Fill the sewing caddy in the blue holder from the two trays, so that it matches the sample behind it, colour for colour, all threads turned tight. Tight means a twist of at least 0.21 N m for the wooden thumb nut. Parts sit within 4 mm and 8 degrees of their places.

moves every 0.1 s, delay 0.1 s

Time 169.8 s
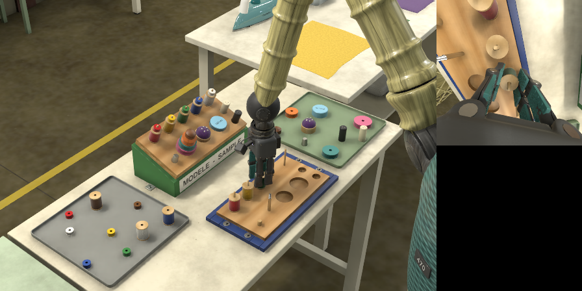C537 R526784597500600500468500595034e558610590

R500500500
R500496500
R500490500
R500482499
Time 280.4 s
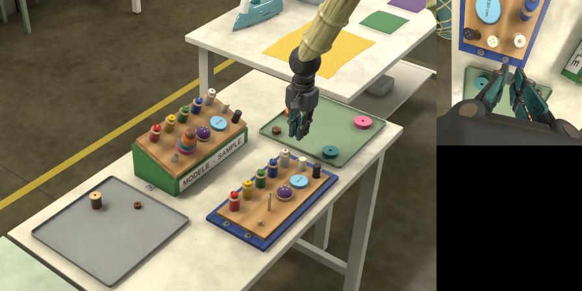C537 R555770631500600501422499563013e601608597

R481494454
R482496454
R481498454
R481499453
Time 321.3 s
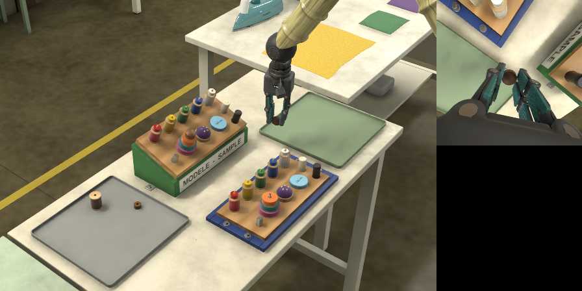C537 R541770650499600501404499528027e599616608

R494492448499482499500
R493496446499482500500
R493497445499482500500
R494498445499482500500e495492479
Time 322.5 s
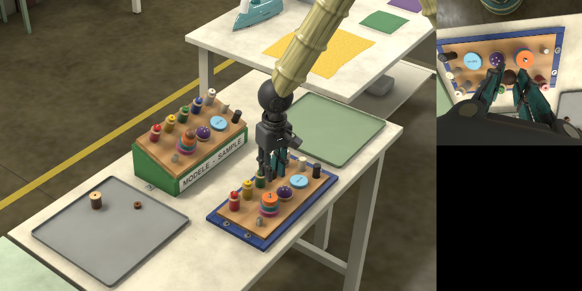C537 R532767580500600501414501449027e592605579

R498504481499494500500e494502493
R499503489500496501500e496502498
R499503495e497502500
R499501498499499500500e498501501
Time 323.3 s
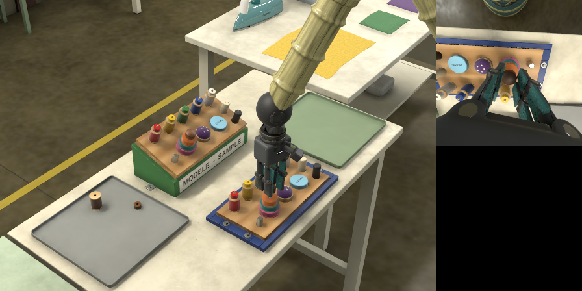C537 R530769571500600500421500439027e588606574

R501501500
R501503500501500501500
R501504500
R500504499
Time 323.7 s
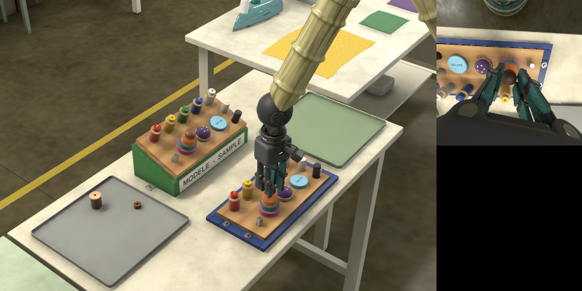C537 R531770571499600501421500439027e588606573

R500505499
R500506500
R500505500
R500503500
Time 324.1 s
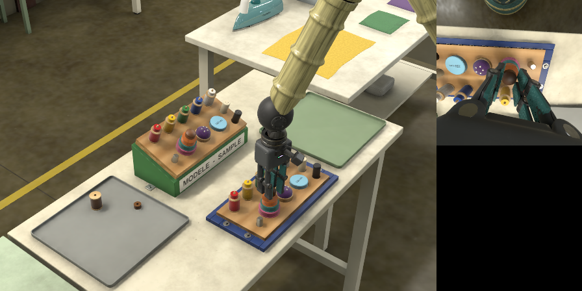C537 R531772571499600501421500439027e586607573

hold
hold
R500502500500510500500
R500502500500522500500
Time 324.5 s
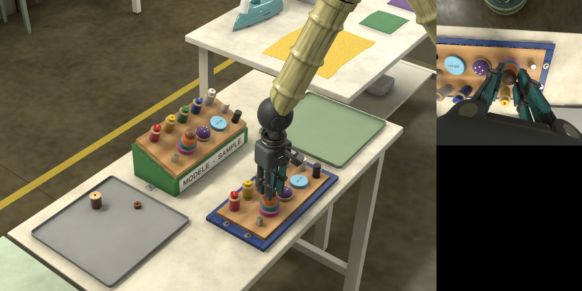C537 R531772571499600501421500439027e585608573

R500502500500534500500
R500502500500544500500
R500502500500549500500
R500502500500551500500
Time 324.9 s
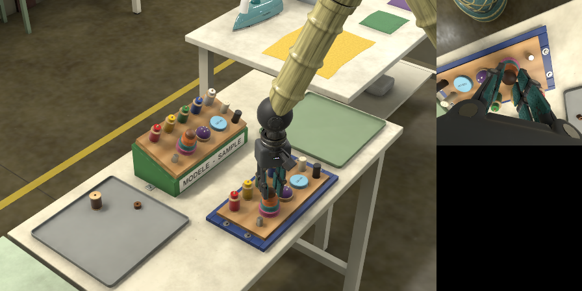C537 R531772571500600500401500484027e584607565

R501502500501552500500
R501502500501552500500e490502462
R500502500501552500500
R500502500501552500500
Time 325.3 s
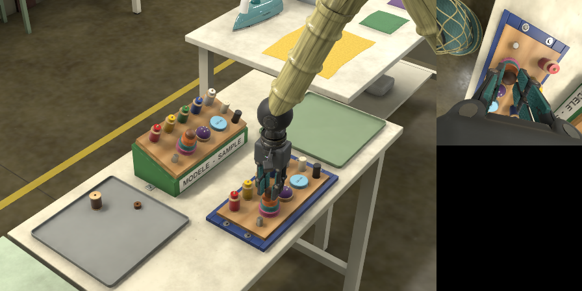C537 R531772571499600500419500558027e581607552

R500502500501552500500e491507462
R501502500501551500500
R500502500501552500500e490511458
R500502500500551500500
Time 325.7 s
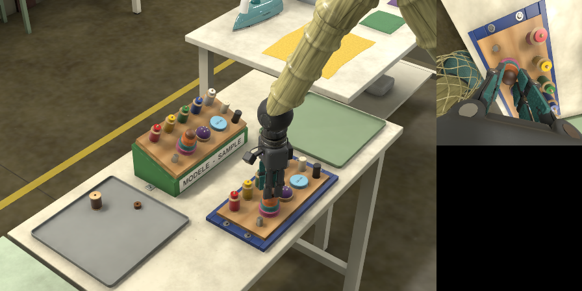C537 R531772571499600500484500599027e577609537

R500502500500549500500
R500502500500547500500e493511472
R500502500500545500500e496506486
R500502500500545500500e498502497
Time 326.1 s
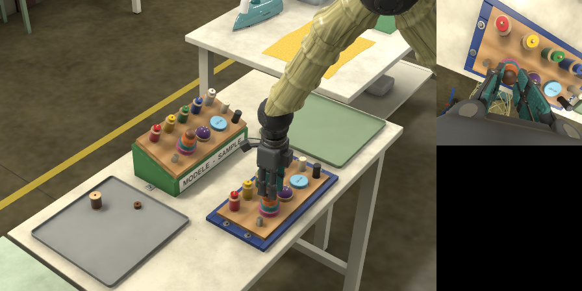C537 R531772571499600500556500583027e574614523

R500502500500545500500e499500502
R500502500500545500500e499500502
R500502500500545500500e499501500
R500502500500545500500e498502499
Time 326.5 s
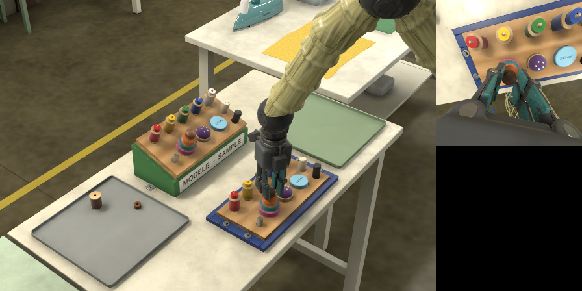C537 R531772571499600501596501529027e574614522

R500502500500545500500e498501500
R500502500500545500500e499500503
R500502500500545500500e501498507
R500502500500538500500e501498509
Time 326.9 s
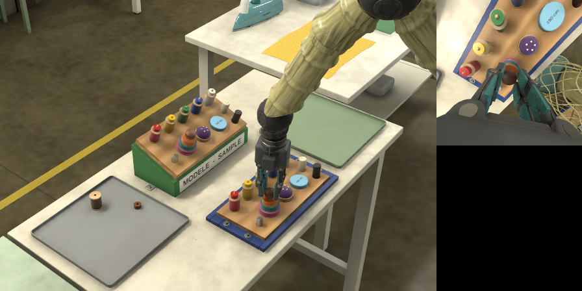C537 R531772571499600501593501462027e574614522

R500502500500531501500e501498509
R500502500500525501500e500498507
R500502500500519500500
R500502500500511500500
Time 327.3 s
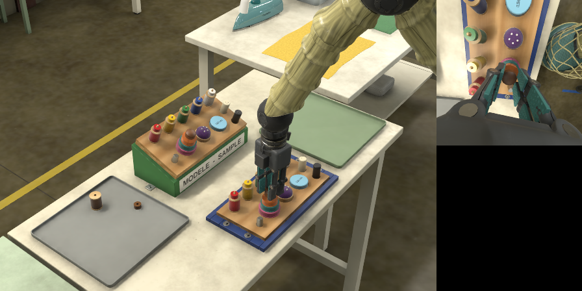C537 R531772571499600501564501423027e574613524

hold
hold
R500502500500500500510
hold
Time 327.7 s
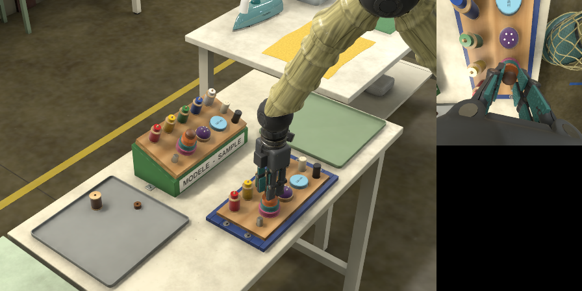C537 R531772571499600501556501417027e574614523

hold
hold
R500499500500497500500
R500499500500488500500
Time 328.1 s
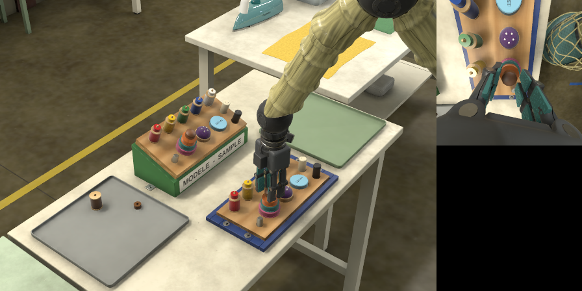C537 R531773571499600501556501417037e574614523

R500500500500476500500
R501500500500464500500
R501500500500456500500
R500500499500452500500e508491538
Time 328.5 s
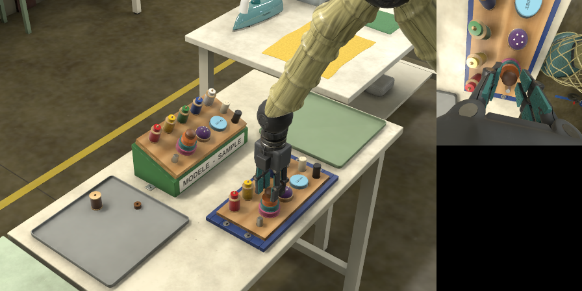C537 R531773571499600501581501442037e575611531

R500500499500451500500
R500500500500451500500
R500500500500450499500
R500500500500451499500
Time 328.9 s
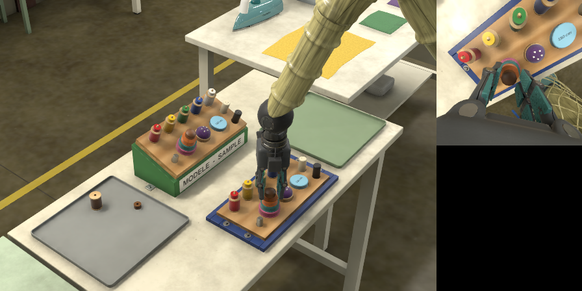C537 R531773571499600501599501513037e579608547

R500501499500451500500
R500501500500451500500
R500500500500451500500
R500500499500451500500
